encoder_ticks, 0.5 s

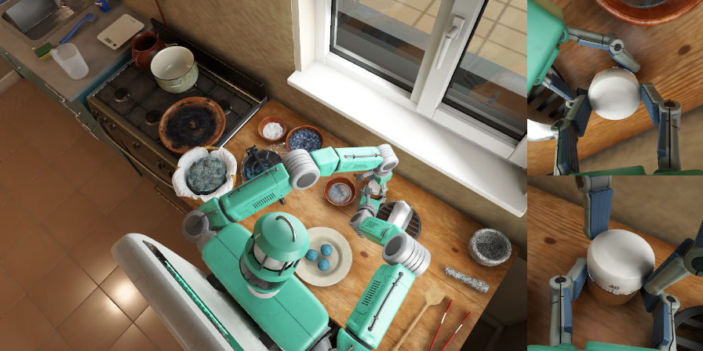R joints 103 -8 34 87 11 47 141, 641 46 20, 83 35 -44, 39 -92 0, 60. L joints 108 -17 15 46 -11 -62 10, 647 49 60, 0 0 -100, 26 97 0, 60. Torso joints 359. Base. Camera -53 -284 1556, 25 41 -88, 72 -68 -11
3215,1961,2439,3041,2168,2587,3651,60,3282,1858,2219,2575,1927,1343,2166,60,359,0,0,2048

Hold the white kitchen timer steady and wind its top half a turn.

3215,1962,2439,3041,2164,2586,3652,50,3269,1897,2313,2578,1813,1336,1612,50,359,0,0,2048
